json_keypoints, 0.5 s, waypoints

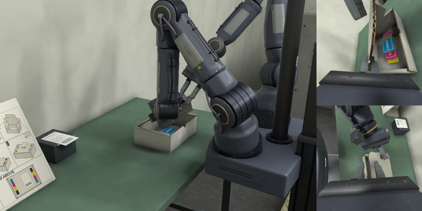R 332 33 989, 29 50 -82, 94 1 34, 30. L 427 73 913, 62 -65 -44, -58 0 -82, 6. Base. Camera -388 1267 1483, 53 -78 -34, -82 -57 1
{"right": {"points": [296.7, -27.0, 1087.1, 308.3, 32.8, 980.8, 354.9, 33.5, 997.8]}, "left": {"points": [352.6, 151.3, 965.6, 419.3, 72.7, 902.8, 434.4, 72.8, 924.1]}, "base": [0.0, 0.0, 0.000]}

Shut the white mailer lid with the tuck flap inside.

{"right": {"points": [280.9, -28.4, 1060.5, 292.3, 31.8, 954.4, 338.9, 32.4, 971.3]}, "left": {"points": [352.4, 151.1, 965.2, 421.1, 72.4, 905.2, 432.5, 72.5, 921.6]}, "base": [-0.1, 0.0, 0.000]}
